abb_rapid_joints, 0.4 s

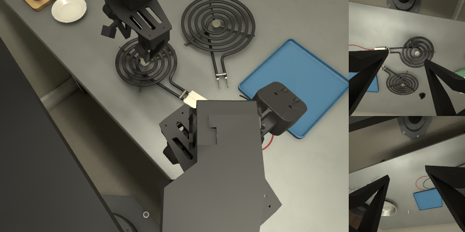R joints 52 14 80 -1 88 49, 326 -138 211, 0 -4 -100, -5 100 -4, 66. L joints 44 23 74 1 83 44, 392 139 168, -3 -1 -100, 1 100 -1, 66. Camera 246 -181 639, 22 33 -92, 80 -59 -2
T_ROB_R: MoveAbsJ [51.9,14.4,79.8,-1.2,87.6,49.1], vmax, fine, tool0;
T_ROB_R: g_MoveTo 66.0;
T_ROB_L: MoveAbsJ [44.3,23.4,74.3,1.5,83.0,43.7], vmax, fine, tool0;
T_ROB_L: g_MoveTo 66.0;

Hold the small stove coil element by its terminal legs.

T_ROB_R: MoveAbsJ [51.6,14.9,79.2,-0.4,87.6,50.4], vmax, fine, tool0;
T_ROB_L: MoveAbsJ [44.1,23.4,74.3,2.2,82.6,46.2], vmax, fine, tool0;
